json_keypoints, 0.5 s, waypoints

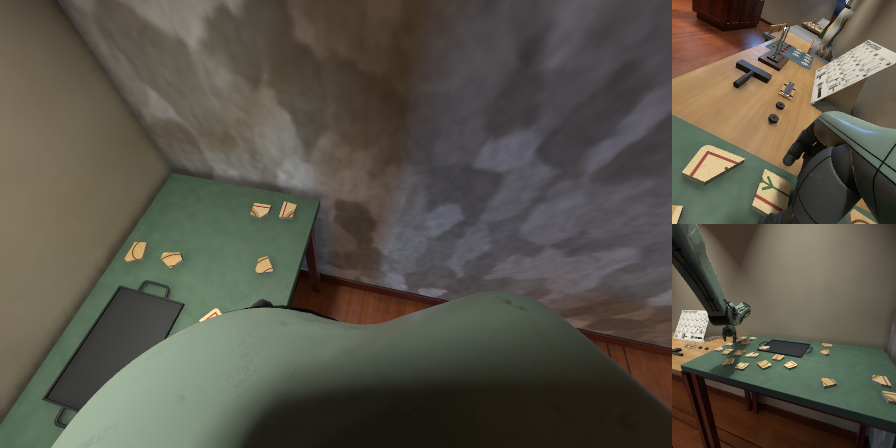R 234 589 43, -14 -10 -98, -58 82 0, 46, tips 19 11 149, 20 100 150, 8 53 90, -13 48 80. Base. Camera 84 -43 850, 41 -33 -85, -62 -78 0
{"arm": {"points": [250.8, 601.5, 161.4, 253.1, 562.0, 43.4, 214.9, 615.8, 43.1], "thumb": [19.3, 11.5, 148.8], "index": [19.8, 100.4, 150.2], "middle": [7.9, 52.7, 89.7], "ring": [-13.3, 48.4, 79.5]}, "base": [0.0, 0.0, 0.000]}

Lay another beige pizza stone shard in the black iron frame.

{"arm": {"points": [251.0, 601.5, 138.5, 247.2, 570.7, 20.4, 221.2, 607.2, 20.2], "thumb": [19.4, 23.5, 148.8], "index": [19.8, 86.2, 150.2], "middle": [7.9, 52.7, 89.8], "ring": [-13.1, 48.9, 78.9]}, "base": [0.2, 0.0, 0.000]}
